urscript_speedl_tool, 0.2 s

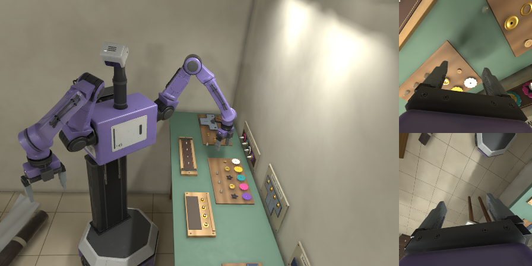R -413 764 719, 0 100 0, 72 0 69, 94. L 259 1005 1410, -1 100 -1, 70 1 72, 80. Base. Camera 1099, 7 55 83, 99 -12 0

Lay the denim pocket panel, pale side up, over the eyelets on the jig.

speedl(in_tool([0.000, 0.000, 0.000, 0.00, 0.00, 0.00]), a=5) # right
rq_move(0) # right
speedl(in_tool([0.237, 0.248, -0.004, -0.05, 0.01, 0.81]), a=5) # left
rq_move(38) # left
set_base([0.000, 0.000, 0.00])
